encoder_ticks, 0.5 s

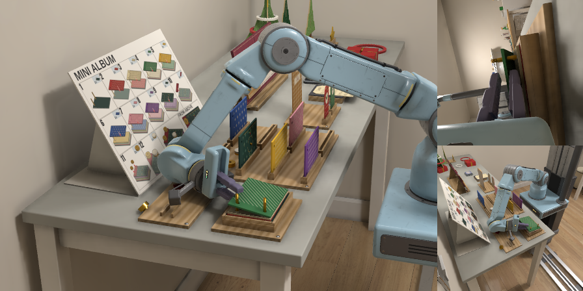R joints -19 60 8 83 11 125 76, 441 347 40, -84 54 -9, 11 2 -99, 14. Torso joints 418. Camera 22 1585 683, 32 -87 -38, -94 -34 -2
1828,2731,2139,2998,2179,3473,2910,14,418

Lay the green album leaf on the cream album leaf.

1833,2731,2139,2984,2170,3474,2907,34,418
